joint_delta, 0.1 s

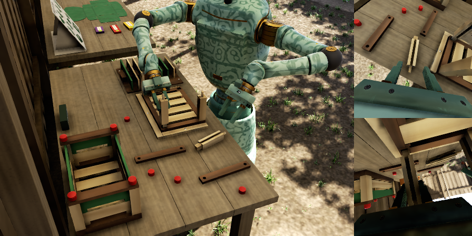R joints 111 10 -114 68 -53 18 -34, 687 89 119, 40 75 -53, -88 48 1, 29. L joints 110 75 -104 126 75 -61 65, 544 302 89, 61 -16 -77, -24 -97 0, 54. Torso joints 217. Base. Camera 1506 848 869, -62 -52 -59, -64 77 0

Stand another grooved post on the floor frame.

R498500501499500500498471 L481478486477448528523500 T501 B500500500
